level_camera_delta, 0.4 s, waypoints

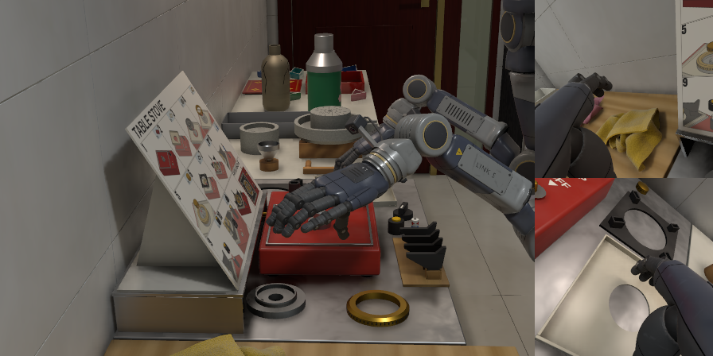R 219 573 1548, 1 100 -8, -100 1 3, 96, tips 14 -27 114, 21 121 114, 4 121 116, -13 122 112, -29 118 91. L 44 441 971, -49 87 -7, 64 42 64, 96, tips 15 36 106, 21 -130 107, 4 -130 108, -13 -131 105, -30 -123 86. Base. Camera 605, -1 34 94, 100 3 0

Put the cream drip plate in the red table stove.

R466499517t501500500i500500501m500500500r500500500l501500500 L500500500t501500500i500500500m500500500r500500499l499498497 B500500500
